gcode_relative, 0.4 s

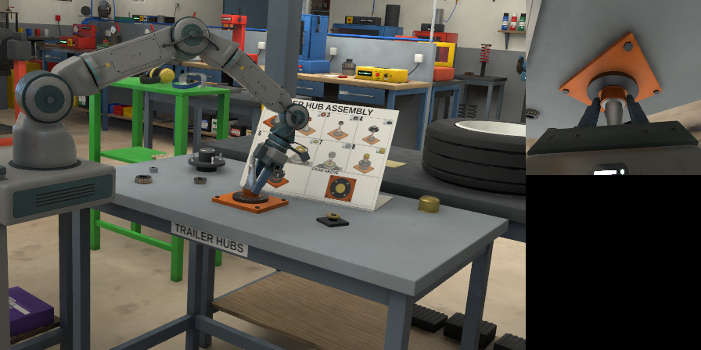R 510 -291 866, -40 27 -88, -55 -83 0, 47. Base. Camera -862 -1286 1290, 80 56 -22, 59 -81 6

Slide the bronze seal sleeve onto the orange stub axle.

G91 G1 X0.0 Y0.0 Z0.0 A0.0 B0.0 C0.0 S65.2
